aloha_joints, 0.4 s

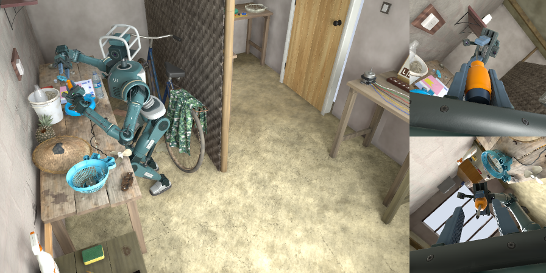R joints 102 52 -63 114 118 -53 -68, 401 -42 455, 25 88 -40, -50 -23 -83, 46. L joints 52 48 -33 118 147 -37 162, 398 59 429, 1 -96 27, -81 15 57, 30. Torso joints 255. Base. Camera 605 1932 1349, -42 -67 -62, -84 53 -1
[0.912, 0.834, -0.583, 2.054, 2.568, -0.643, 2.831, 0.27, 1.788, 0.907, -1.092, 1.998, 2.063, -0.928, -1.194, 0.42, 0.255, 0.000, 0.000, 0.000]

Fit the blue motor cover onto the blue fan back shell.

[0.913, 0.833, -0.583, 2.054, 2.568, -0.643, 2.832, 0.00, 1.785, 0.919, -1.080, 1.997, 2.077, -0.939, -1.204, 0.42, 0.255, 0.000, 0.000, 0.000]
